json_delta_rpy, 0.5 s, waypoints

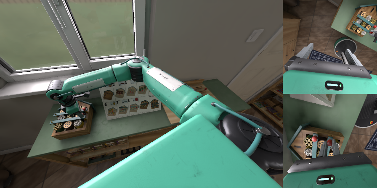R 552 146 146, 0 0 -100, -100 -9 0, 16. L 491 507 442, 0 0 -100, 0 -100 0, 110. Base. Head -28 48. Camera 124 -34 652, 59 -32 -74, -48 -88 0

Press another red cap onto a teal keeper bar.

{"right": {"position": {"x": 0.0, "y": 1.3, "z": -12.8}, "rotation": {"roll": 0.2, "pitch": 0.5, "yaw": 0.5}, "grip": 0.00}, "left": {"position": {"x": 0.1, "y": -0.2, "z": 0.0}, "rotation": {"roll": 0.1, "pitch": 0.0, "yaw": 0.0}}}
